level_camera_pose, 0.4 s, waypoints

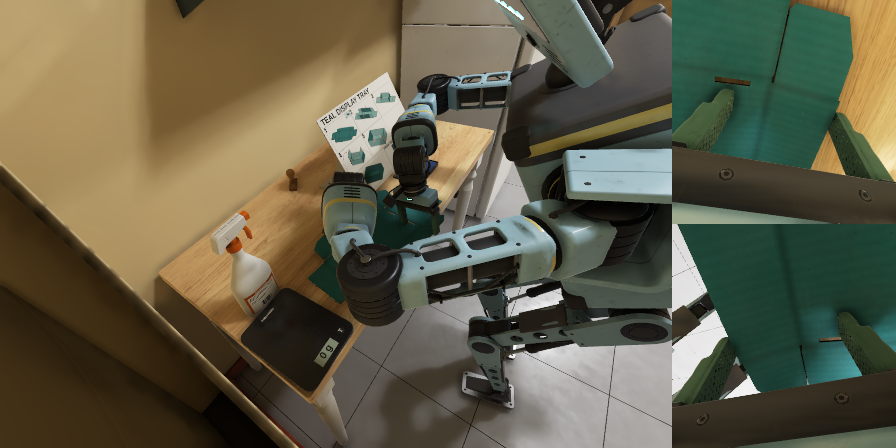R 166 633 620, 16 98 -15, -71 22 67, 94. L -63 632 603, -18 97 16, -71 -24 67, 89. Base. Camera 658, -8 69 72, 99 12 0
R542658405516598485429522567094 L484658401482597516429476567089 B500500500

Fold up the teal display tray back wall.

R540658407536587467436549560085 L486659399465588533436452560082
